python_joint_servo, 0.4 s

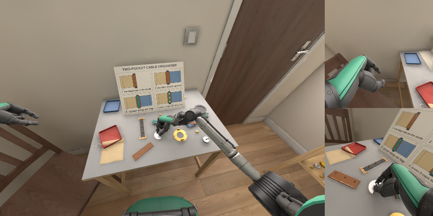R joints 25 25 -32 98 60 -62 -3, 458 -12 26, -25 38 -89, 77 63 5, 0, tips 15 36 125, 16 54 126, 6 43 74, -10 40 66, -21 39 60. L joints -19 51 45 114 65 -67 33, 438 486 200, 25 -37 -89, -86 -50 -3, 11, tips 15 -28 125, 15 -65 126, 7 -44 74, -10 -40 66, -21 -39 59. Torso joints 249. Base. Camera 137 -5 543, 70 -5 -71, -6 -100 1
right.servo_j([0.437, 0.428, -0.564, 1.708, 1.039, -1.087, -0.046])
right.gripper.move(0.000)
right.move_thumb(0.015, 0.036, 0.125)
right.move_index(0.016, 0.054, 0.126)
right.move_middle(0.006, 0.043, 0.074)
right.move_ring(-0.010, 0.040, 0.066)
right.move_little(-0.021, 0.039, 0.060)
left.servo_j([-0.330, 0.885, 0.782, 1.987, 1.138, -1.176, 0.577])
left.gripper.move(0.011)
left.move_thumb(0.015, -0.028, 0.125)
left.move_index(0.015, -0.065, 0.126)
left.move_middle(0.007, -0.044, 0.074)
left.move_ring(-0.010, -0.040, 0.066)
left.move_little(-0.021, -0.039, 0.059)
torso.move(0.249)
base.move(0.000, 0.000, 0.000)

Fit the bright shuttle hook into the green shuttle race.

right.servo_j([0.445, 0.433, -0.560, 1.731, 1.038, -1.105, -0.024])
right.move_thumb(0.016, 0.041, 0.123)
right.move_index(0.018, 0.048, 0.124)
right.move_middle(0.006, 0.043, 0.069)
right.move_ring(-0.009, 0.040, 0.061)
right.move_little(-0.020, 0.039, 0.056)
left.move_middle(0.006, -0.044, 0.074)
